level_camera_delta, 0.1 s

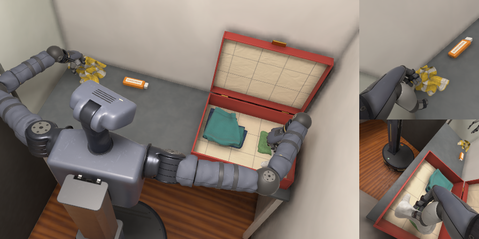R 517 1279 699, 36 93 -12, -89 38 27, 4, tips 17 32 125, 22 50 126, 4 51 125, -13 48 122, -27 49 109. L -422 1322 1155, 0 100 0, -39 0 -92, 47, tips 15 -16 124, 21 -78 125, 4 -78 125, -13 -78 121, -28 -80 109. Base. Camera 1484, 6 83 55, 100 -7 0

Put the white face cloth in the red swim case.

R521528492499500497496t502537484i497480490m501492496r501499500l500500500 L500500500500500500501t500500500i500500500m500500500r500500500l500500500 B500500500
